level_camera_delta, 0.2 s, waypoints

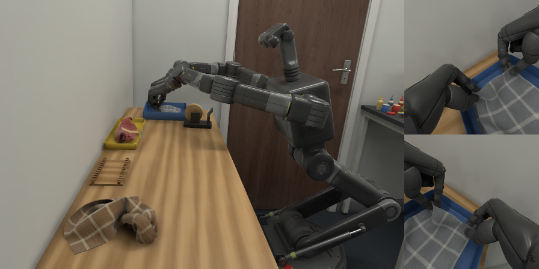R -209 373 1624, -9 96 -28, -96 -16 -24, 0, tips 16 37 124, 21 54 126, 4 50 125, -10 43 56, -22 42 51. L -201 373 1515, -13 96 26, 98 16 -9, 0, tips 16 -37 124, 26 -49 125, 5 -46 124, -10 -43 56, -22 -42 51. Base. Camera 1231, 2 32 95, 100 -6 0

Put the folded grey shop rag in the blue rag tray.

R491507500502498497499t502529487i499482492m501487492r500500500l500500500 L491507500500500497500t502472487i493514494m500510494r500501501l501500500 B500500500
